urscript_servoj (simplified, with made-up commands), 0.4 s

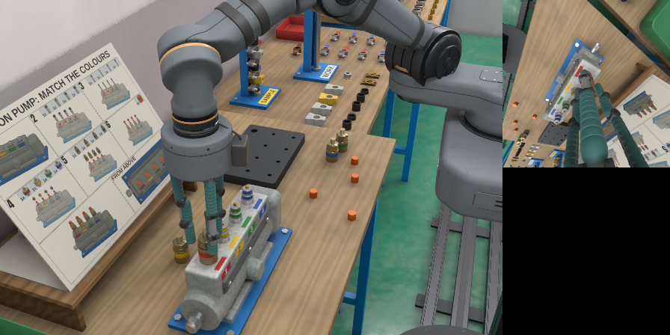R joints 6 -60 47 67 -22 78 -131, 488 358 940, 0 0 -100, 29 96 1, 37. Torso joints 750. Base. Camera 182 950 1512, 30 -78 -56, -94 -34 -3
servoj([0.1074, -1.0496, 0.8223, 1.1640, -0.3823, 1.3592, -2.2911])
rq_move(182)
set_torso([0.750])
set_base([0.000, 0.000, 0.0000])

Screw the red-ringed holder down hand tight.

servoj([0.1042, -1.0458, 0.8213, 1.1667, -0.3808, 1.3574, -2.3482])
rq_move(219)
